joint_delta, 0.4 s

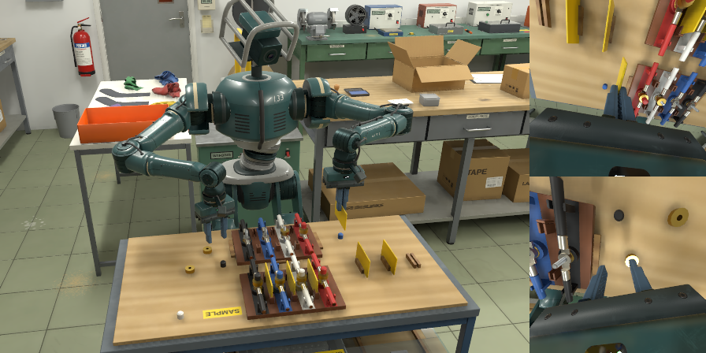R joints 72 45 -80 106 -103 91 36, 437 -182 68, -1 0 -100, 41 -91 0, 40. L joints 93 42 -88 96 92 -93 55, 488 188 170, 1 -1 -100, 1 -100 1, 3. Torso joints 422. Base. Camera 1752 -229 903, -89 13 -44, 15 99 0

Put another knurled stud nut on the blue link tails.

R483540494495490473297500 L513384495559520511675497 T497 B500500500
